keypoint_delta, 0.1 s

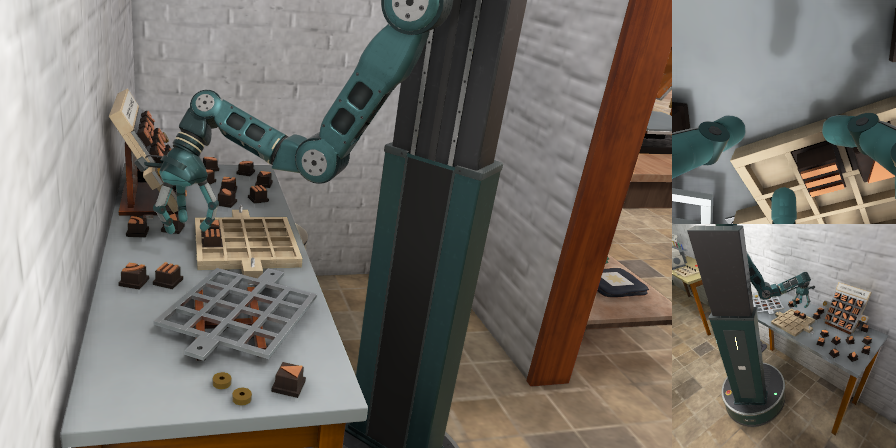R -268 558 1198, 4 100 -4, 63 1 78, 61, tips 0 -38 153, 33 19 153, -34 19 153. Base. Camera 637, 4 41 91, 100 -9 0

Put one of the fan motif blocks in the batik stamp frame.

R485500454473494495488506493t500499500i500500500m500500500 B500500500
